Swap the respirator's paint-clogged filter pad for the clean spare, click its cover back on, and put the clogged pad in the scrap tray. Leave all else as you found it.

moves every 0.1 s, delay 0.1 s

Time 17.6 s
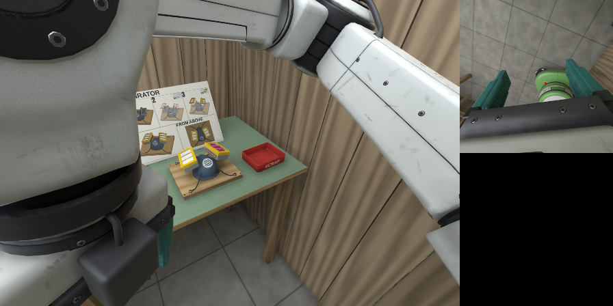C535 R476554266483599496548512587094e537506332

hold
B502500499
B506500497
B512500495
B519499493
B524499491
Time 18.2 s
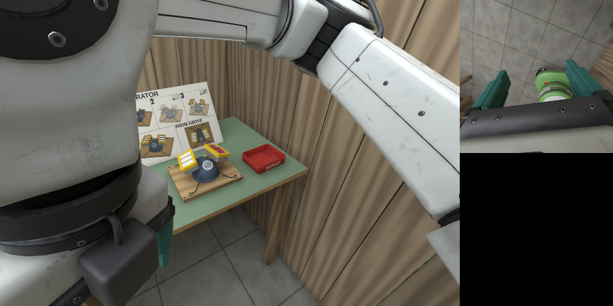C535 R469554266483599496549512587094e530507332

B528499488
B532499487
B535499486
B537499485
B537499485
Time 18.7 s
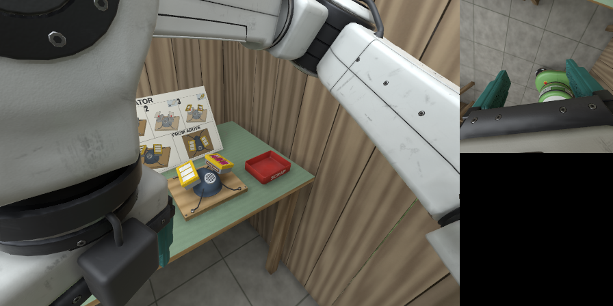C535 R473554271483599496551512585094e537507333

R500500500 B537499485
B536499485
B533499486
B529499488
B524499490
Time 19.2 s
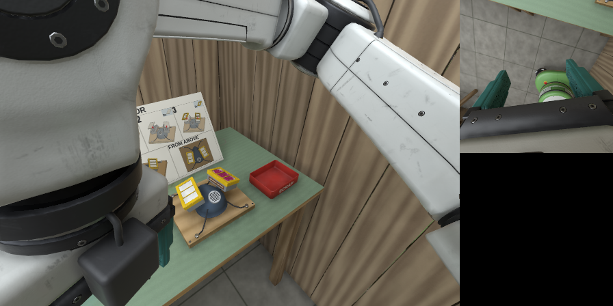C535 R473553268484599496548512587094e534506333

B519500492
B513500495
B507500498
hold
hold
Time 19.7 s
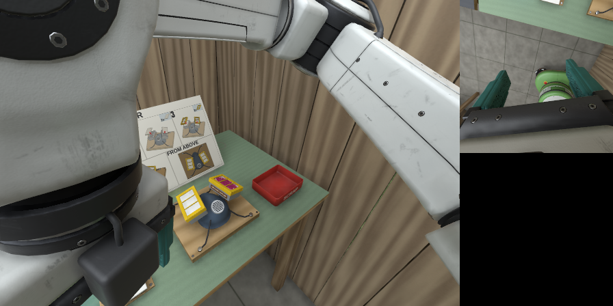C535 R472556267483599496548512587094e533508333

hold
R504505513500501502486
R508511527501503504500
R511515540501504507500
R512518546502504508500
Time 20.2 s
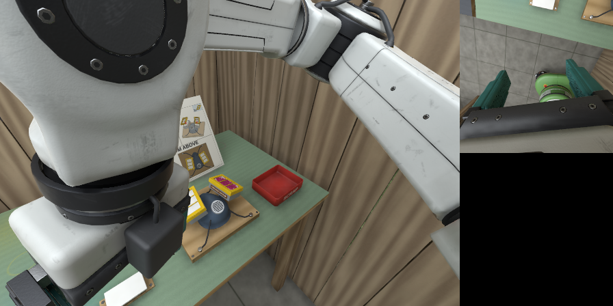C535 R474559275479598497550513585090e540511335

R514519550502505508500
R514519550502505508500
R514518551502505508500
R514518551502505508500
R513519550502505508500
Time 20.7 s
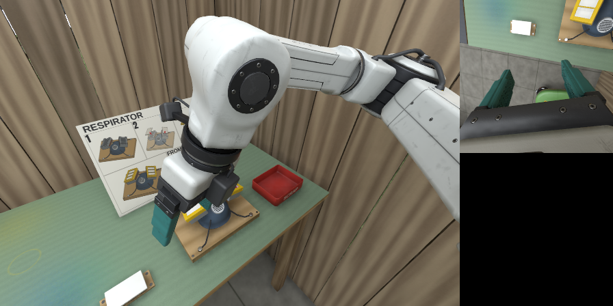C535 R481569302465594503555519581080e571528337

R514519550502505508500
R514519550502505509500
R514518550502505509500
R514519550502505508500
R514519550502505508500
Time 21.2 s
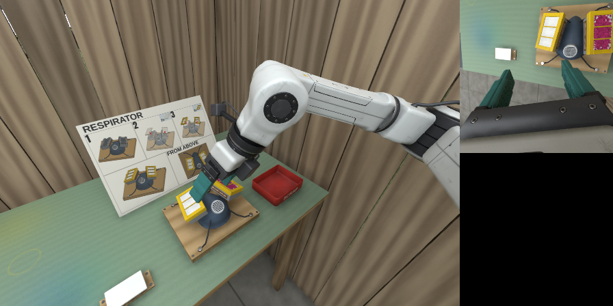C535 R489580331450586510559526576080e599551325

R514520550502505508500
R513520550502505508500
R513520548502505508500
R512518544502505508500
R510515536502504506500
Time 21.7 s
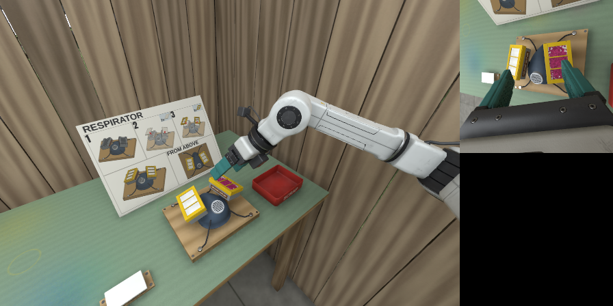C535 R496590355440578516561532572080e605563317

R508511526501503504500
R504506514
hold
hold
hold
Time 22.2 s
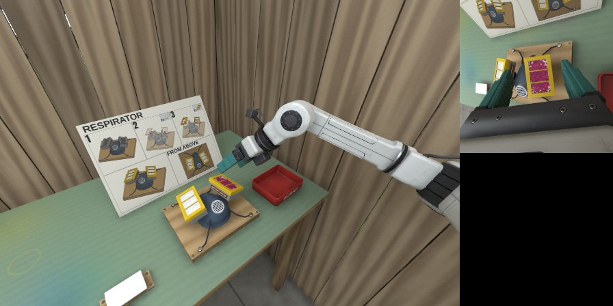C535 R499594364437575519562534571080e606569314

hold
hold
R498504500501501501490
R496509500
R493518497500502500500e495514497
R491525496
